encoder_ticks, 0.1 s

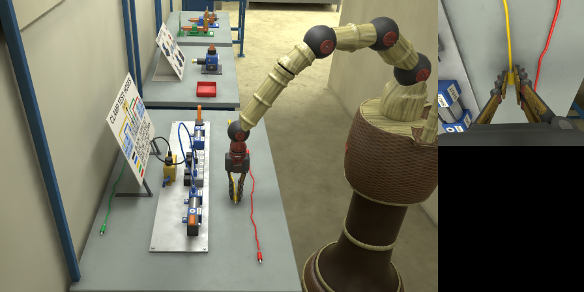R joints -24 50 33 62 10 33 -85, 642 299 876, -2 9 -100, -98 -19 0, 14. Torso joints 415. Base. Camera 520 1502 1880, 13 -83 -54, -98 -18 3
1777,2618,2424,2757,2157,2428,1082,14,415,0,0,2048

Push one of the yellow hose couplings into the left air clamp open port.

1766,2562,2428,2794,2106,2422,1112,0,415,0,0,2048
